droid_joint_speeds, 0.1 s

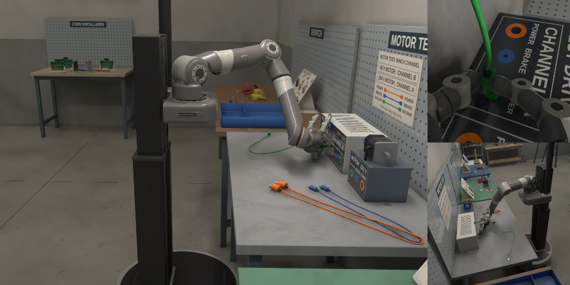R joints -39 77 -38 109 109 114 169, 648 240 66, 52 79 -33, 12 31 94, 10, tips 0 -33 177, 30 126 156, 0 0 172, -30 126 156. Torso joints 852. Base. Camera 207 -1587 625, -3 95 -30, 100 4 1

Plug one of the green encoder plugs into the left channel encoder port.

[0.04, 0.02, 0.00, -0.10, 0.02, -0.07, 0.07, 1.00, 0.000, 0.000, 0.000, 0.000, 0.000, 0.000, 0.000, 0.000, 0.000, 0.000, 0.000, 0.000, 0.000, 0.000, 0.000, 0.00]
